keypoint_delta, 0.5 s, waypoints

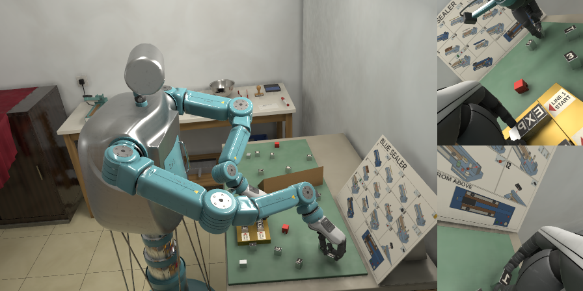R 265 877 830, 1 100 0, 71 -1 -70, 10, tips 15 29 124, 15 63 125, 6 44 74. L 60 867 1018, 0 100 0, -100 0 -2, 12, tips 14 -28 124, 15 -64 125, 7 -45 63. Base. Camera 912, -5 48 87, 100 10 0

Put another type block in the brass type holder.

R499483502506501493492501506t502520494i503480493m500500495 L498474541490499510510499490t501507500i500492500m499502509 B500501500
